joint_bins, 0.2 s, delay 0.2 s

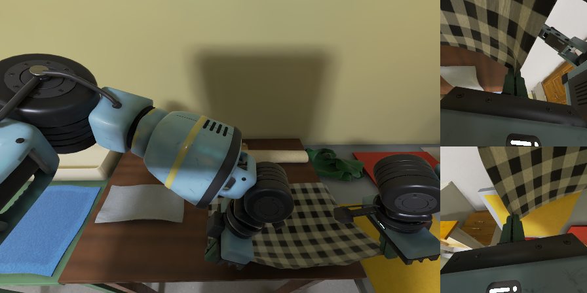R joints 127 69 -116 137 85 -100 -25, 301 -358 912, -19 -35 -92, 98 2 -21, 2. L joints 126 -3 -111 106 113 -90 9, 296 19 911, -19 44 -88, -98 0 21, 2. Torso joints 426. Base. Head 0 45. Camera 185 0 1337, 71 0 -70, 0 -100 0

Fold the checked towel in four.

129 119 127 111 119 138 120 0 129 128 124 113 118 126 117 5 129 128 128 128 128 128
